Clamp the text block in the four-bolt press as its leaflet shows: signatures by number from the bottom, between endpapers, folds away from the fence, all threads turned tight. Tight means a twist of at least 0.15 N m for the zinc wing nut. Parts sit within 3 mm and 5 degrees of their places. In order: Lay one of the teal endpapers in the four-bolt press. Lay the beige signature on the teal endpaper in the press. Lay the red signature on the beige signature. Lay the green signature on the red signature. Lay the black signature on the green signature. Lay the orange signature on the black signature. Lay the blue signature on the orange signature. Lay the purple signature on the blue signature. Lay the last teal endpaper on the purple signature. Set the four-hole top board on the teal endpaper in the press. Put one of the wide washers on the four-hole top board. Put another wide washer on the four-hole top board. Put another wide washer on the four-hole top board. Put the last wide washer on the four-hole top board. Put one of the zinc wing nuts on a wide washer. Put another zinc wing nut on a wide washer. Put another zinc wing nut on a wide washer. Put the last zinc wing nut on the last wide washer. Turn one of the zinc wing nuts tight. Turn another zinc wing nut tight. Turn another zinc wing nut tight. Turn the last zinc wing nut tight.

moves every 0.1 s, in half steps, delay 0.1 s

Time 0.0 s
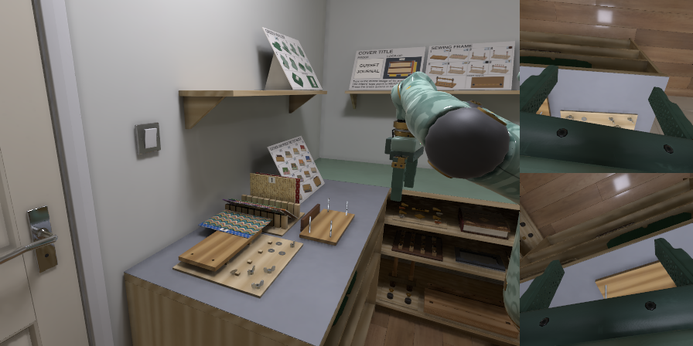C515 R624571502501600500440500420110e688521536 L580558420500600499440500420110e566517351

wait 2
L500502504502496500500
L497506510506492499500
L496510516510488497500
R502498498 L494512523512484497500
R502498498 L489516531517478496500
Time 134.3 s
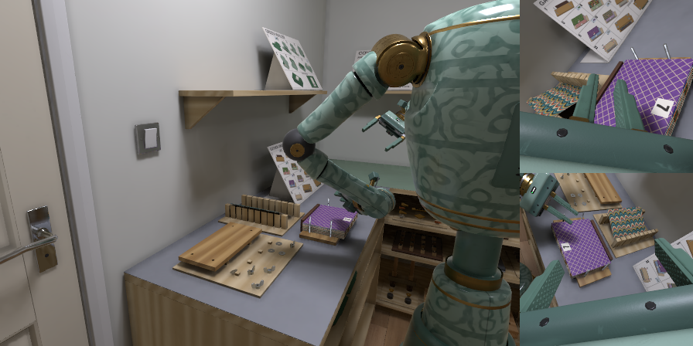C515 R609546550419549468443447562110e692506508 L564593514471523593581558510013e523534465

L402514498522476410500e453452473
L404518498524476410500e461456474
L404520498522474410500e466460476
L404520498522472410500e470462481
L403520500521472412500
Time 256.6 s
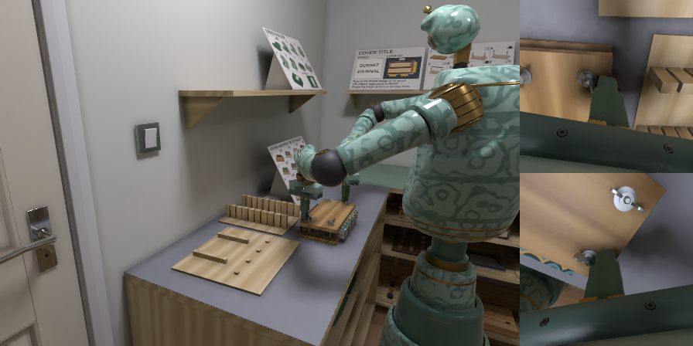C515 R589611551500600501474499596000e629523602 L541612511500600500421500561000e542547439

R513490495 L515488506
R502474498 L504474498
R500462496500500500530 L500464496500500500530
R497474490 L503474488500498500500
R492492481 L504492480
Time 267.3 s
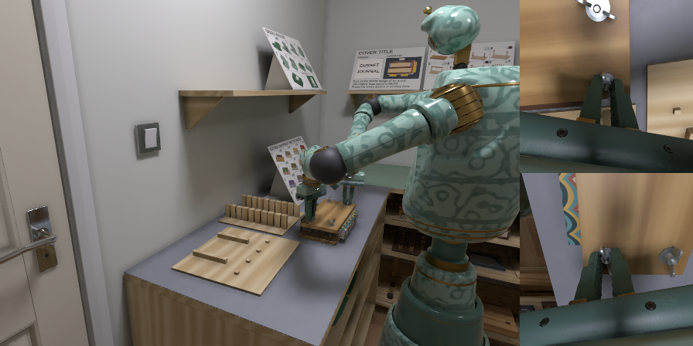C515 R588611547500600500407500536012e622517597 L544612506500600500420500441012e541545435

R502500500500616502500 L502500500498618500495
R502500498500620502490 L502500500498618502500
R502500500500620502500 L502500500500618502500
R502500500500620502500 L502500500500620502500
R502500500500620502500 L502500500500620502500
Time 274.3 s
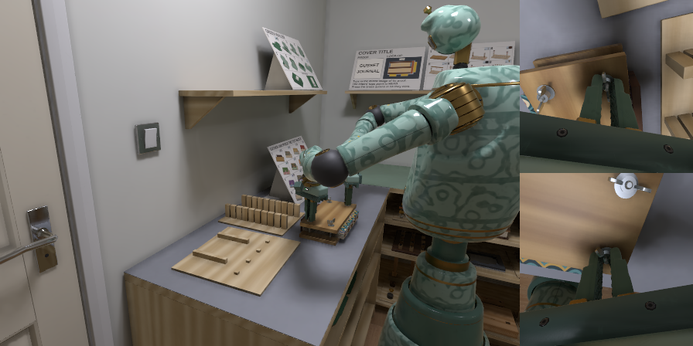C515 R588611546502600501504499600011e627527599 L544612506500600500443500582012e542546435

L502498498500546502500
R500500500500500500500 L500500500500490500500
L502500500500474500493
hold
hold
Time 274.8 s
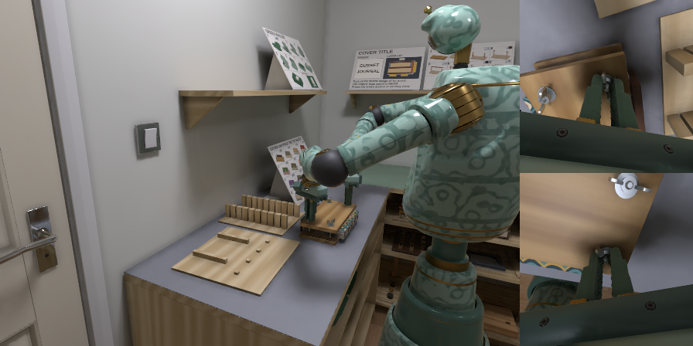C515 R588611546502600501503499600011e627527599 L544612506500600500443500582012e542546435

L502500498500504500495
R500500500500500500519 L502500498500502500519
hold
hold
L500498500500502500500
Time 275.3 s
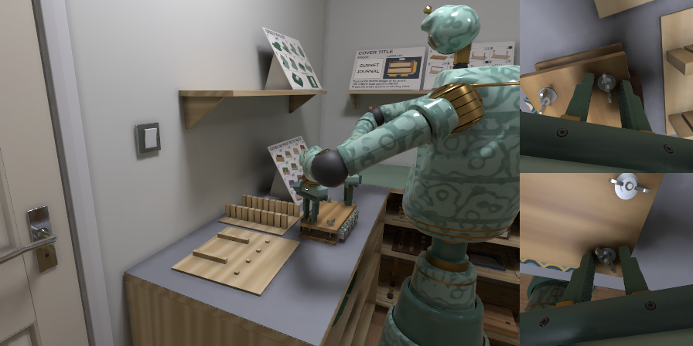C515 R588611546502600501503499600030e627527599 L544612506500600500444500583031e542546435

hold
hold
R500486500500502500500 L500488500
R498462500 L500464500
R478456514500518502500 L504454498500488500500
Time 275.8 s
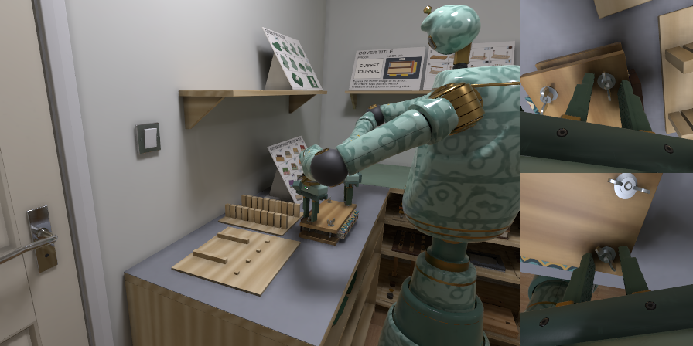C515 R587607546502600501504499600030e627525600 L543609506500600500444500583031e541544435

R441480540500546504500 L513466495500460500500
R428502549500552504470 L517484492500434498500
R459506530500530502500 L521496490500416498500
R489502507500510500500 L525502489500408498500
L527502489502404500500
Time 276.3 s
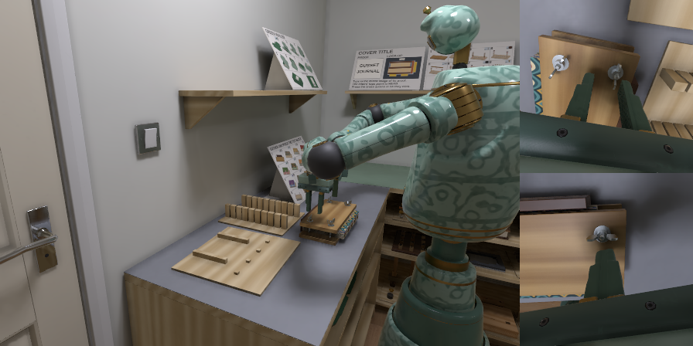C515 R576606554500600500533500594000e627526600 L548605505500600500407500536031e539541433

L525500489502404500500
L525502491502404498500
L523502490500404496500
L523502488500404496500
L521502490500422498470
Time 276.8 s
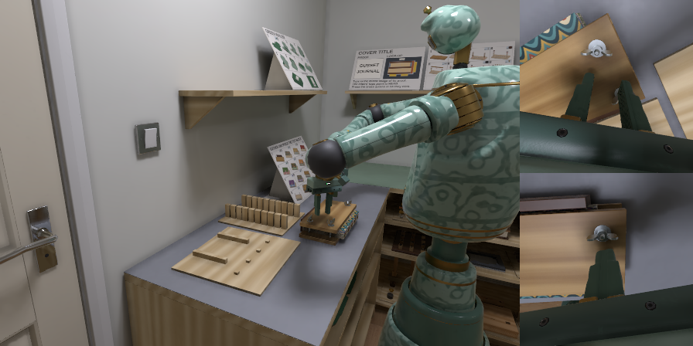C515 R576606554500600500533500594000e627526600 L554605502500600501409500458031e539540432

L513502495500458500500e502506496
hold
hold
L500498500
hold
hold
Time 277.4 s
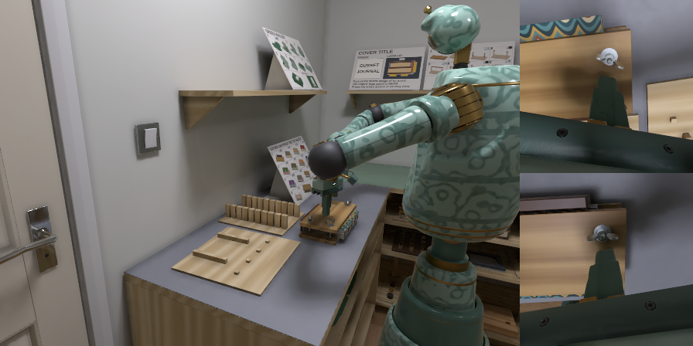C515 R576606554500600500533500594000e627526600 L556605501499600501424500435000e539540431

hold
R500516496 L506522503
R497532490 L516540504
R484526484 L530532503
R470506481 L538510500502500500500
R459498488 L542502484
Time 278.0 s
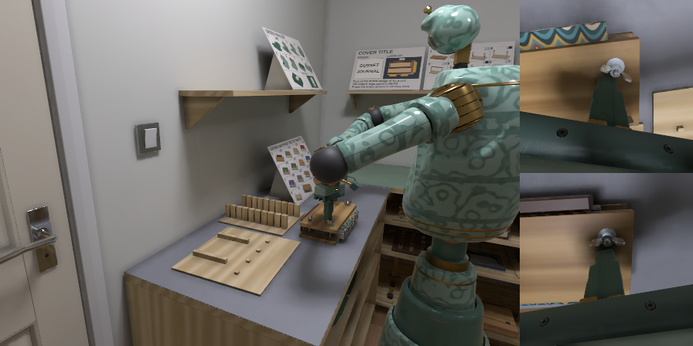C515 R574610551500600500533500594000e623529596 L560611502499600501424500435000e541544433

R455498503 L535500470
R463498524 L519500458
R479498544 L493500453
R503498549 L472500461
R523498545 L458500475
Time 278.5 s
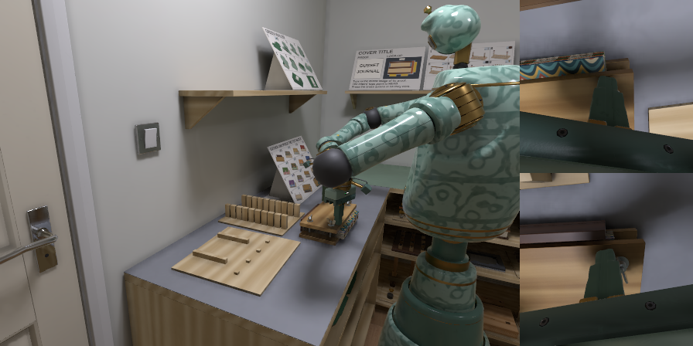C515 R566610556500600500533500594000e622528595 L564611493499600502424501435000e542544424

R541500528 L452498501
R552500507 L456498521
R548500483 L472498539
R536502464 L491498549
R515502453 L513498546
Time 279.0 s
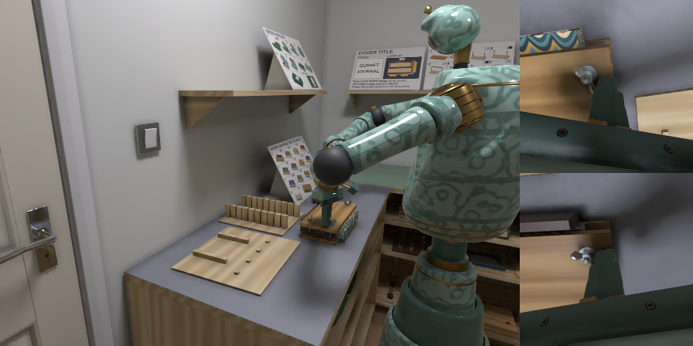C515 R576610559500600500533500594000e629528600 L554611497500600501424500435000e541543428

R493500451 L532498536
R472498457 L547498515
R457498473 L551500493
R452498499 L541502472
R457498522 L528500459
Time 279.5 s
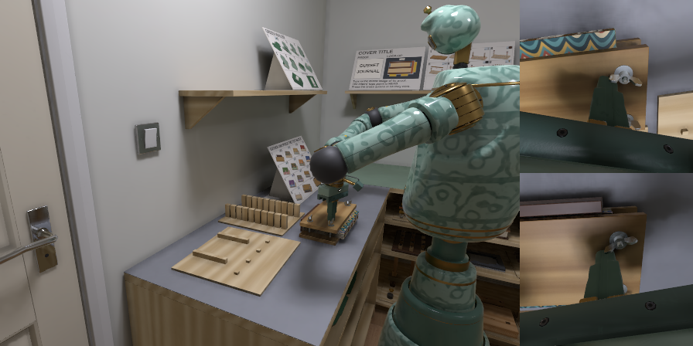C515 R571610549501600500533500594000e621529593 L564611502499600501424500435000e541544433

R472498539 L505500450
R491498547 L483500454
R513498546 L463500468
R532498540 L451500487
R546500519 L453500511
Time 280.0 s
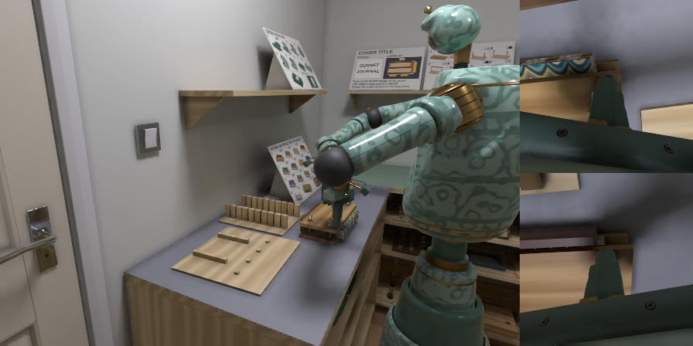C515 R567610558500600500533500594000e623529596 L562611492500600502424501435000e541543423

R551500497 L462498532
R543502474 L481498546
R526502459 L501498548
R503500450 L524498541
R483498452 L541498528
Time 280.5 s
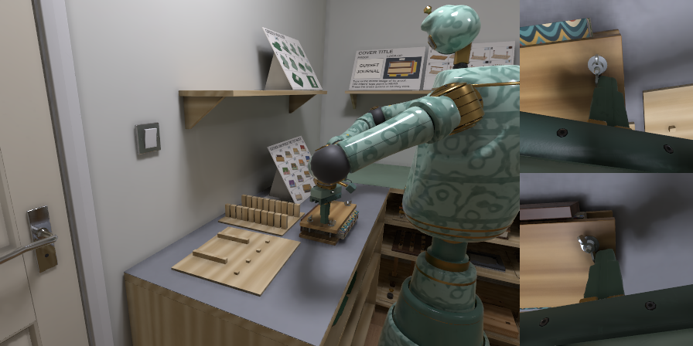C515 R577610555500600500533500594000e627529599 L555612501500600501424500435000e540543432

R466498464 L550500505
R453498485 L548500483
R453498509 L534500463
R461498530 L517500452
R481498544 L493500451
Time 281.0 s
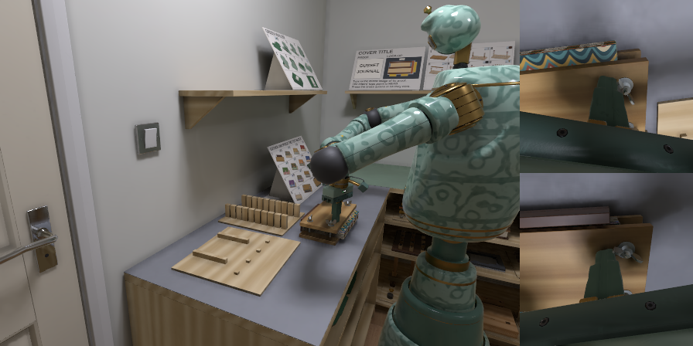C515 R567610551501600500533500594000e621529593 L566611498499600501424500435000e541544429

R503498551 L474500461
R523500545 L458500479
R539500530 L450498499
R548500507 L456498521
R548500485 L470498539
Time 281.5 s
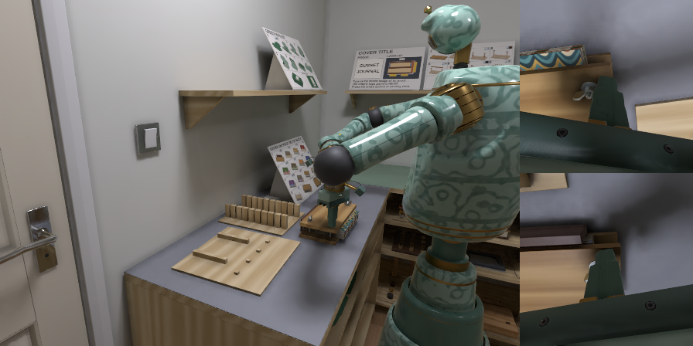C515 R571610561500600500533500594000e628528600 L557612492500600501424501435000e541541423

R538502466 L491498549
R519500454 L513498548
R493500449 L533500534
R475500455 L546500517
R458498475 L549500493
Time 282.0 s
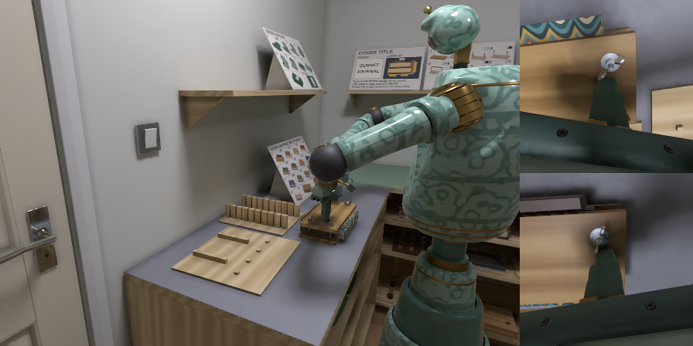C515 R575611551500600500533500594000e624530596 L559612503499600501424500435000e540543434

R452498497 L545498475
R458498520 L526500459
R468498537 L507500450
R491498547 L483500454
R513498550 L465500466
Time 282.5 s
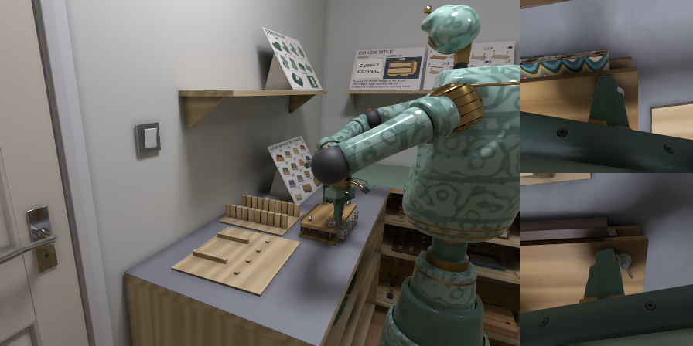C515 R566610553500600500533500594000e621530593 L566611496499600502424500435000e541543428

R532498538 L453500489
R544500519 L451500509
R547500495 L465498530
R539500478 L482498540
R524498478 L495494530
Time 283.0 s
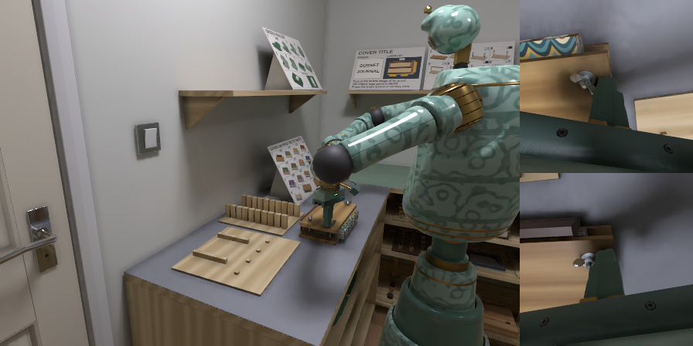C515 R574610559500600500533500594000e629529600 L555612495500600501424501435000e540541427

R509490491 L499488510
R502474496 L500474500
R498462498500500500530 L504464498500500500530
R490474495 L512474497500504500500
R481492492 L521492496500506500500e502506498
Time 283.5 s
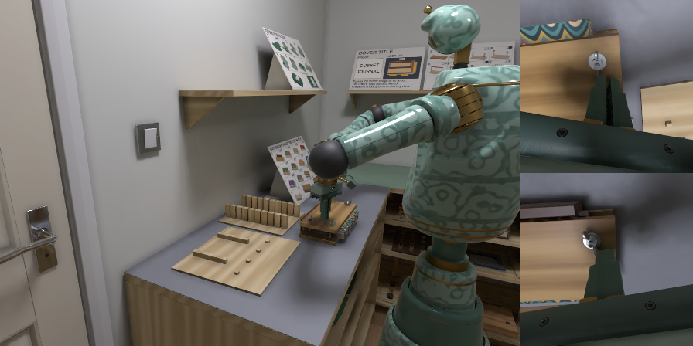C515 R576606557500600500533500594003e629526601 L555607498499600501424500435019e539539428

R477500488 L524502497500506500500
R479500488 L524502497500508500500
R487500493 L516500498
hold
hold
